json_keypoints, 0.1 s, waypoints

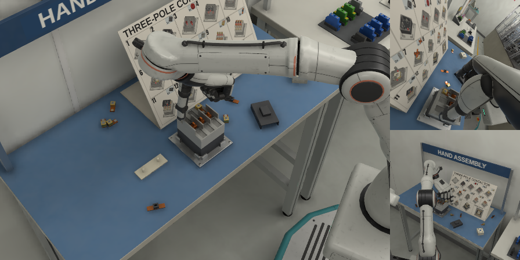R 605 52 132, 1 0 -100, -40 -92 0, 81, tips 23 -2 178, 19 138 179, 9 62 106, -14 57 94, -30 55 85. Base. Camera 230 835 1115, 28 -55 -79, -89 -45 0
{"arm": {"points": [604.0, 52.1, 252.4, 625.1, 98.5, 132.6, 584.3, 5.9, 132.3], "thumb": [23.1, -2.2, 178.3], "index": [18.8, 138.5, 178.7], "middle": [9.2, 62.1, 105.6], "ring": [-13.9, 57.2, 93.5], "little": [-30.2, 55.0, 84.7]}, "base": [0.0, 0.0, 0.000]}

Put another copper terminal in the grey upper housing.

{"arm": {"points": [603.3, 52.2, 252.1, 628.9, 106.8, 132.6, 581.1, -1.8, 131.6], "thumb": [22.0, -14.7, 175.4], "index": [21.8, 148.8, 176.5], "middle": [9.1, 61.9, 105.3], "ring": [-14.0, 57.2, 93.0], "little": [-29.6, 55.2, 84.1]}, "base": [-0.2, 0.4, 0.000]}
